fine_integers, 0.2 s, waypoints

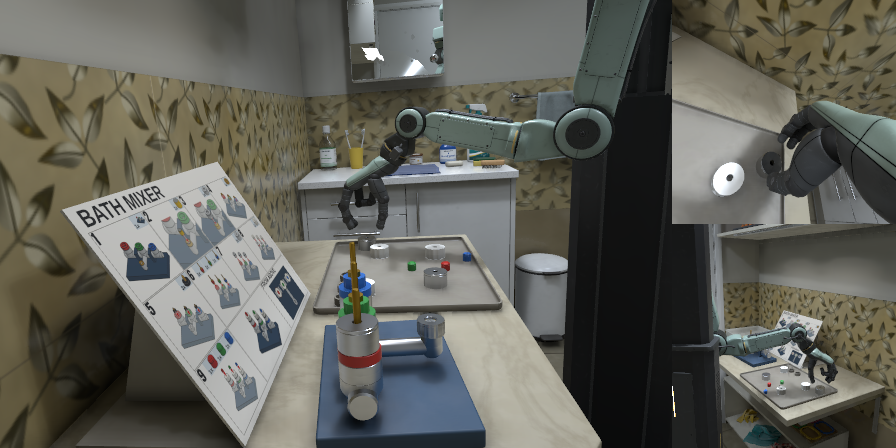R 198 -521 71, 0 0 -100, 22 -98 0, 54, tips 20 20 149, 31 92 150, 8 93 150, -13 48 80. Base. Camera 1104 140 337, -75 -62 -23, -63 78 -7
19806,-52150,7120,31212,3485,-36,5378,1956,1959,14887,3068,9231,15041,810,9263,14969,-1325,4824,7954,0,0,0

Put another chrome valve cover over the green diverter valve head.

19807,-52160,5959,31208,3479,-35,5360,1962,1935,14887,3066,9236,15039,807,9269,14966,-1325,4816,7954,-10,0,1
